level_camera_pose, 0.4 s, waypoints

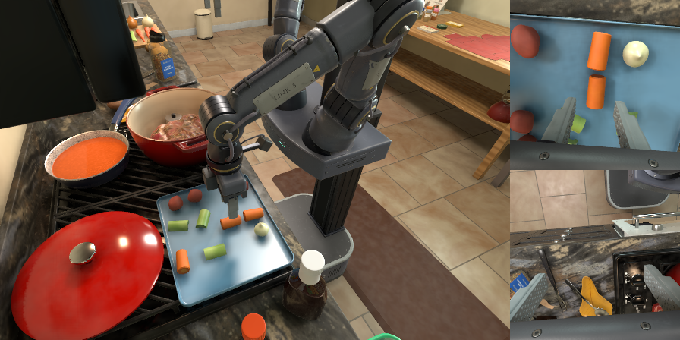R -149 273 1121, 0 100 0, 40 0 -92, 110. L -59 498 422, 0 100 1, 38 1 -93, 43. Base. Camera 575, 0 68 73, 100 0 0
R463568530500600500540500408110 L485625356500600501538501407043 B500500500

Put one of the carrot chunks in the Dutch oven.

L485639355500600500538500407043
